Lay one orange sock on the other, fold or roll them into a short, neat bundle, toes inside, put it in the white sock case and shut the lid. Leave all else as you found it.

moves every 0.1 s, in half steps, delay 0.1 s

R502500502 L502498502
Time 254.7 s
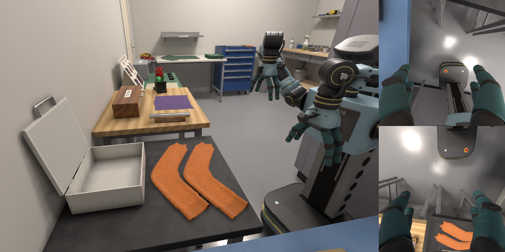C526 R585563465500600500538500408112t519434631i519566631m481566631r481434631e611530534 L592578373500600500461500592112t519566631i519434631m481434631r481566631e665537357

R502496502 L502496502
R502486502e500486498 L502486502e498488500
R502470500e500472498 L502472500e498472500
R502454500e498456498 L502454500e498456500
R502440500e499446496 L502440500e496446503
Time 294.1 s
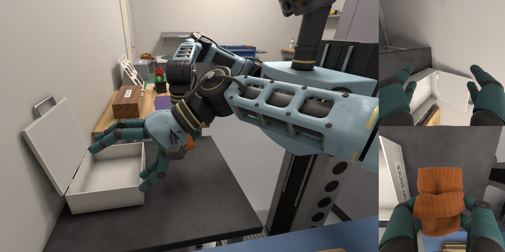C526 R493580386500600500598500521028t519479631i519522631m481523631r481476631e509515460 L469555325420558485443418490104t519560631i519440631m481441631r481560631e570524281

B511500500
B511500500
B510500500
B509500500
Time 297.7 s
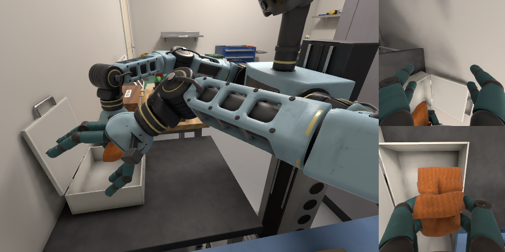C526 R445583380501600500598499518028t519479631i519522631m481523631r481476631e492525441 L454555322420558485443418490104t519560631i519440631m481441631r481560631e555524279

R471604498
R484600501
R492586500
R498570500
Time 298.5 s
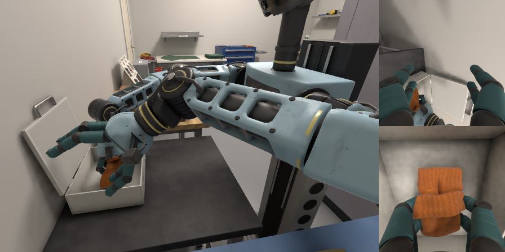C526 R439607379500600500598500518028t519479631i519522631m481523631r481476631e491540435 L454555322420558485443418490104t519560631i519440631m481441631r481560631e555524279

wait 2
Ri500501500m500499500r500501500
Rt500490503i500510503m500509502r500491502
Rt500471504i500529504m500528503r500472503
Rt500460500i500540500m500539500r500461500
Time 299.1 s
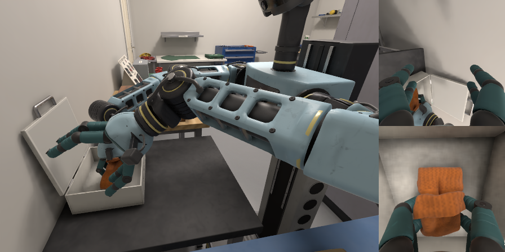C526 R439607379500600500598500518032t519477632i519525631m481525632r481475632e491540435 L454555322420558485443418490104t519560631i519440631m481441631r481560631e555524279

Rt500469497i500534497m500534497r500467497
Rt500481496m500521496r500480496
hold
Rt500497499
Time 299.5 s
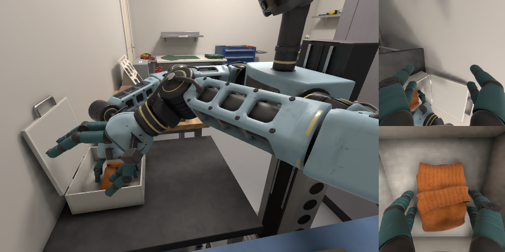C526 R439607379500600500598500518110t519437632i519563632m481563632r481438632e491540435 L454555322420558485443418490104t519560631i519440631m481441631r481560631e555524279

Rm500501500
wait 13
R503498504
R503486504
R503474504
R503462504
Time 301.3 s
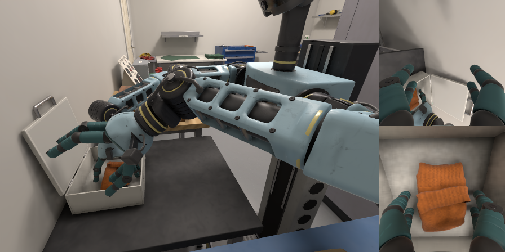C526 R439607379500600500598500518112t519434631i519566631m481566631r481434631e491540435 L454555322420558485443418490104t519560631i519440631m481441631r481560631e555524279

R503458504
R503450504
R503438504
R502416502
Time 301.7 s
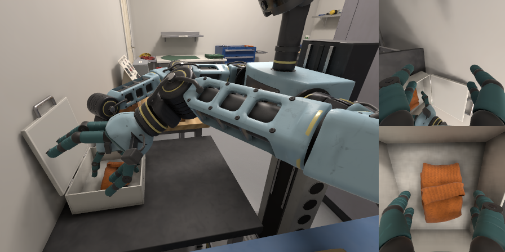C526 R439601379499600500598501518112t519434631i519566631m481566631r481434631e491537436 L454555322420558485443418490104t519560631i519440631m481441631r481560631e555524279

R502398502
R503398504
R503412504
R503442504
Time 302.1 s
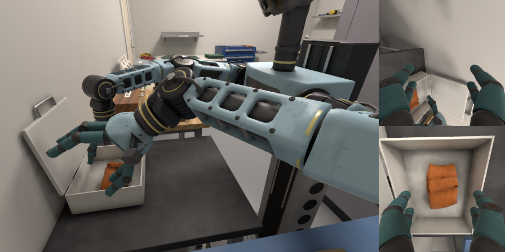C526 R439587379499600500598501518112t519434631i519566631m481566631r481434631e492531435 L454555322420558485443418490104t519560631i519440631m481441631r481560631e555524279

hold
hold
R503496504
hold
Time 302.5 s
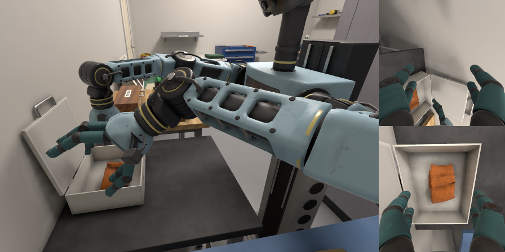C526 R439580379500600500598500518112t519434631i519566631m481566631r481434631e493528434 L454555322420558485443418490104t519560631i519440631m481441631r481560631e555524279

hold
R509492525
R519484549
R529472582e484454610
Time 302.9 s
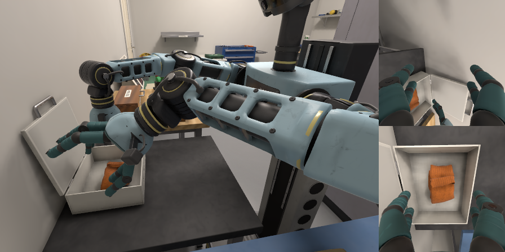C526 R439580380499600500598501518112t519434631i519566631m481566631r481434631e493528435 L454555322420558485443418490104t519560631i519440631m481441631r481560631e555524279

R540466604 L502496508
R551464618 L494484522498500509500
R560466620 L484472542495500517500
R570470618 L471454567494500530500
